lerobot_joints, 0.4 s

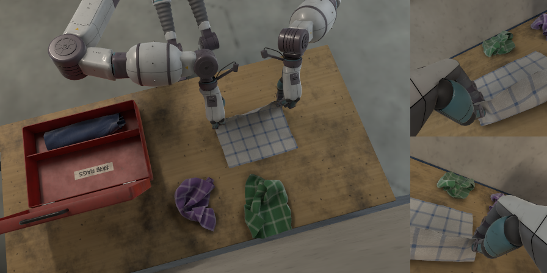R joints 135 37 -97 113 56 -82 100, 782 -44 904, 8 12 -99, 95 -31 4, 0, tips 23 51 154, 29 66 156, 7 58 153. L joints 101 53 -55 114 54 -80 55, 783 205 900, 4 -13 -99, -100 0 -4, 0, tips 21 -48 153, 30 -63 155, 5 -58 153. Torso joints 279. Base. Camera 1165 -187 2020, -29 6 -96, 30 95 -4
{"right_j1.pos": 135.5, "right_j2.pos": 36.9, "right_j3.pos": -97.3, "right_j4.pos": 112.6, "right_j5.pos": 56.0, "right_j6.pos": -82.4, "right_j7.pos": 100.1, "right_grip.pos": 0, "right_thumb_x.pos": 22.6, "right_thumb_y.pos": 50.8, "right_thumb_z.pos": 153.7, "right_index_x.pos": 28.8, "right_index_y.pos": 65.8, "right_index_z.pos": 155.5, "right_middle_x.pos": 6.8, "right_middle_y.pos": 57.9, "right_middle_z.pos": 153.4, "left_j1.pos": 101.0, "left_j2.pos": 53.1, "left_j3.pos": -54.5, "left_j4.pos": 114.0, "left_j5.pos": 54.3, "left_j6.pos": -80.1, "left_j7.pos": 55.1, "left_grip.pos": 0, "left_thumb_x.pos": 21.2, "left_thumb_y.pos": -47.7, "left_thumb_z.pos": 153.2, "left_index_x.pos": 30.2, "left_index_y.pos": -63.3, "left_index_z.pos": 155.2, "left_middle_x.pos": 5.4, "left_middle_y.pos": -58.3, "left_middle_z.pos": 153.1, "t1.pos": 278.8, "forward.pos": 0.0, "left.pos": 0.0, "turn_left.pos": 0.0}

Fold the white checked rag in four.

{"right_j1.pos": 133.7, "right_j2.pos": 35.0, "right_j3.pos": -95.7, "right_j4.pos": 100.7, "right_j5.pos": 67.2, "right_j6.pos": -76.7, "right_j7.pos": 84.9, "right_grip.pos": 0, "right_thumb_x.pos": 25.2, "right_thumb_y.pos": 84.1, "right_thumb_z.pos": 138.6, "right_index_x.pos": 28.9, "right_index_y.pos": 41.4, "right_index_z.pos": 144.6, "right_middle_x.pos": 6.6, "right_middle_y.pos": 50.4, "right_middle_z.pos": 148.4, "left_j1.pos": 104.8, "left_j2.pos": 46.9, "left_j3.pos": -56.6, "left_j4.pos": 100.8, "left_j5.pos": 61.0, "left_j6.pos": -84.7, "left_j7.pos": 47.8, "left_grip.pos": 0, "left_thumb_x.pos": 25.6, "left_thumb_y.pos": -79.5, "left_thumb_z.pos": 138.9, "left_index_x.pos": 28.2, "left_index_y.pos": -39.1, "left_index_z.pos": 144.1, "left_middle_x.pos": 6.6, "left_middle_y.pos": -51.0, "left_middle_z.pos": 149.0, "t1.pos": 278.1, "forward.pos": 0.0, "left.pos": 0.0, "turn_left.pos": 0.0}
